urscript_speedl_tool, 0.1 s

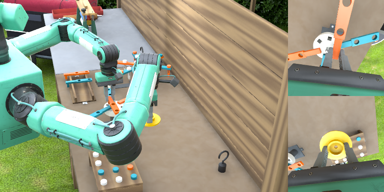R 23 780 1244, 1 100 1, 10 1 -99, 42. L -143 870 1535, -1 100 0, -94 -1 -35, 17. Base. Camera 1038, 0 49 87, 100 -1 0

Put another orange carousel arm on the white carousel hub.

speedl(in_tool([0.003, 0.003, 0.002, 0.00, 0.00, 0.00]), a=5) # right
rq_move(180) # right
speedl(in_tool([0.055, -0.053, 0.001, 0.00, 0.02, 0.19]), a=5) # left
rq_move(255) # left
set_base([0.000, 0.000, 0.00])
